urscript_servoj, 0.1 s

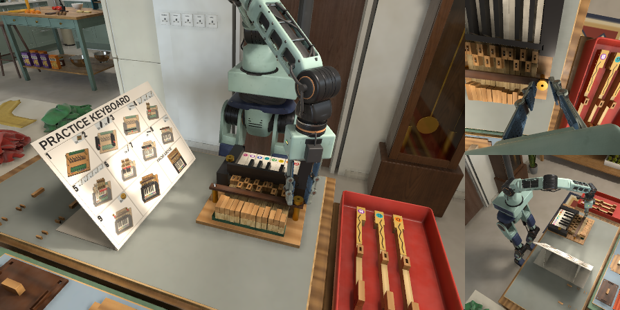R joints -2 59 42 80 -44 57 -151, 557 264 104, 2 -1 -100, -42 91 -1, 34. Torso joints 437. Base. Camera 1144 308 579, -79 -30 -54, -35 94 0
servoj([-0.0304, 1.0354, 0.7326, 1.4024, -0.7746, 0.9896, -2.6337])
rq_move(192)
set_torso([0.437])
set_base([0.000, 0.000, 0.0000])

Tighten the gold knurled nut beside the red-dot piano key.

servoj([-0.0321, 1.0348, 0.7301, 1.4019, -0.7723, 0.9890, -2.6260])
rq_move(234)
